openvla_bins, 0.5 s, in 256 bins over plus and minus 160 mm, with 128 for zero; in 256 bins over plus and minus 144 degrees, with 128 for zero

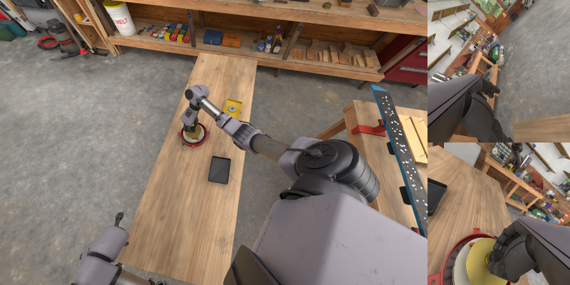R -125 -86 848, 0 41 91, -65 69 -31, 21, tips 16 30 124, 22 65 125, 5 66 125, -12 42 57, -27 38 52. L -406 409 552, -4 61 79, 97 -16 17, 96, tips 15 12 123, 26 -105 124, 5 -106 125, -16 -106 122, -40 -102 103. Base. Camera 831, 0 -41 -91

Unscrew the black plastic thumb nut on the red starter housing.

128 128 128 128 140 154 73 128 121 129 128 134 129 128 133 129 128 128 128 128 128 129 128 128 128 128 128 128 255 128 128 128 128 128 128 128 128 128 128 128 128 128 128 128 128 128 128
